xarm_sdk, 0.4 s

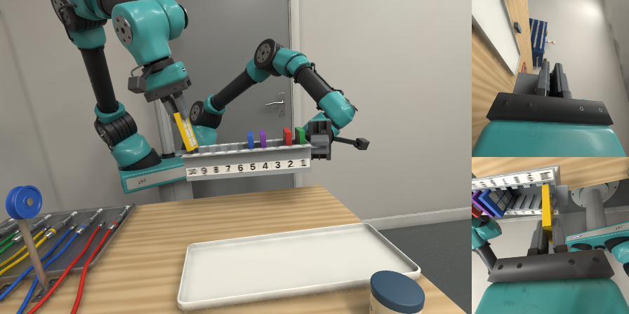R 633 -97 254, -5 30 -95, -54 -81 -22, 11. L 819 151 158, 67 -74 0, 0 0 100, 8. Camera 1188 -255 291, -85 45 -26, 49 87 -9
right.set_servo_cartesian([632.9, -96.8, 253.6, -166.7, 11.7, -30.6])
right.set_gripper_position(100)
left.set_servo_cartesian([819.2, 150.8, 158.3, 90.2, 0.0, 42.2])
left.set_gripper_position(71)

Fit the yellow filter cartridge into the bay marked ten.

right.set_servo_cartesian([631.1, -95.7, 249.2, -166.7, 11.7, -30.6])
right.set_gripper_position(0)
left.set_servo_cartesian([819.0, 150.7, 158.9, 90.1, 0.7, 42.2])
left.set_gripper_position(0)
